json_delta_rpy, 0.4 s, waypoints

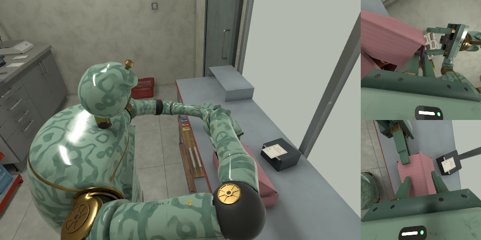R 526 48 200, 43 42 -80, 88 -1 47, 53. L 512 105 166, 2 -100 0, -57 -1 82, 11. Base. Camera 265 -480 722, 11 80 -59, 99 -16 -4

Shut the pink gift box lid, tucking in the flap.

{"right": {"position": {"x": 0.1, "y": 0.2, "z": -0.1}}, "left": {"position": {"x": -0.5, "y": 8.2, "z": 0.0}, "rotation": {"roll": 0.4, "pitch": 0.3, "yaw": 0.0}, "grip": 0.14}, "base": {"forward": -0.1, "left": 0.0, "turn_left": 0.0}}
